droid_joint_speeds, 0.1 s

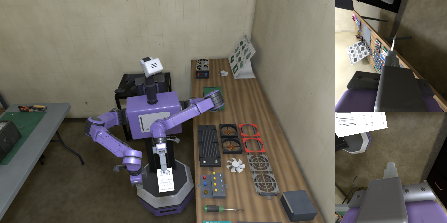R joints 124 19 64 68 -20 -110 -12, 580 -112 982, 0 0 -100, 100 -1 0, 0. L joints 136 23 69 118 -80 -85 32, 509 17 1002, 77 -1 -64, -64 0 -77, 0. Torso joints 610. Base. Camera 1268 23 1964, -78 4 -62, 12 99 -8

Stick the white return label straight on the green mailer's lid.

[-0.04, -0.04, 0.00, -0.08, 0.01, -0.02, -0.03, 1.00, -0.03, 0.00, -0.01, -0.03, -0.02, 0.02, -0.03, 1.00, 0.000, -0.273, -0.002, 0.21]
